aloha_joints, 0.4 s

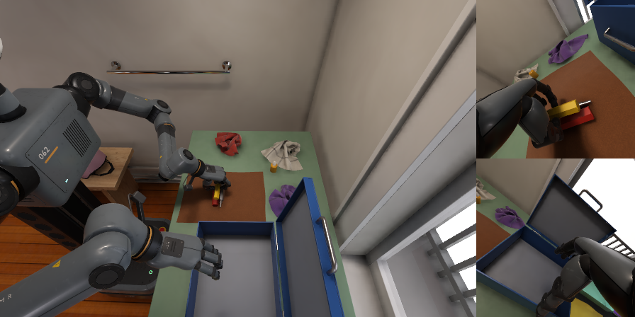R joints 41 92 -27 111 -101 68 -145, 538 -279 259, 0 0 -100, 100 0 0, 96, tips 17 -13 122, 29 106 123, 6 107 125, -18 107 121. L joints 37 36 -62 110 11 -92 87, 544 67 34, 1 2 -100, -96 -29 -1, 7, tips 16 -29 108, 25 -60 108, 6 -45 63, -14 -43 56. Torso joints 616. Base. Camera 666 -450 825, -5 65 -76, 100 5 -2
[0.646, 0.624, -1.080, 1.927, 0.195, -1.601, 1.521, 0.08, 0.016, -0.029, 0.108, 0.025, -0.060, 0.108, 0.006, -0.045, 0.063, -0.014, -0.043, 0.056, 0.709, 1.606, -0.471, 1.935, -1.760, 1.180, -2.539, 1.00, 0.017, -0.013, 0.122, 0.029, 0.106, 0.123, 0.006, 0.107, 0.125, -0.018, 0.107, 0.121, 0.616, 0.000, 0.000, 0.000]

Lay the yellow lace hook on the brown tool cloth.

[0.643, 0.618, -1.080, 1.908, 0.191, -1.578, 1.524, 0.00, 0.018, -0.035, 0.105, 0.025, -0.054, 0.105, 0.006, -0.045, 0.063, -0.013, -0.043, 0.056, 0.709, 1.606, -0.471, 1.936, -1.760, 1.180, -2.539, 1.00, 0.017, -0.013, 0.122, 0.029, 0.106, 0.124, 0.006, 0.107, 0.125, -0.018, 0.107, 0.121, 0.616, 0.000, 0.000, 0.000]
